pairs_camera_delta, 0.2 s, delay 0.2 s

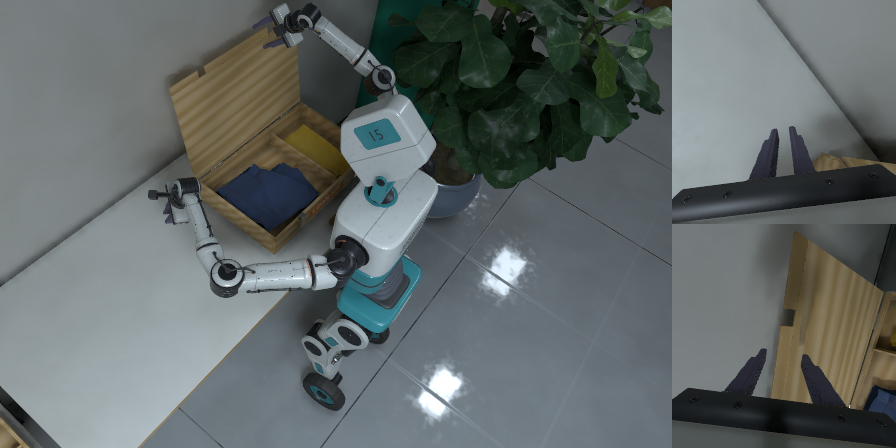R -259 -660 1911, -67 -2 74, 44 79 42, 64. L -545 -25 1777, -47 30 83, -26 -95 19, 20. Base. Camera 2528, 13 -56 -82

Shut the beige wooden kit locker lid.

R: position x=-23 y=+6 z=+33 rotation rx=+0.4 ry=+0.0 rz=+0.4 | L: position x=+0 y=+0 z=+0 rotation rx=+0.0 ry=+0.1 rz=+0.0 | base forward=+0 left=+0 turn_left=+0.0
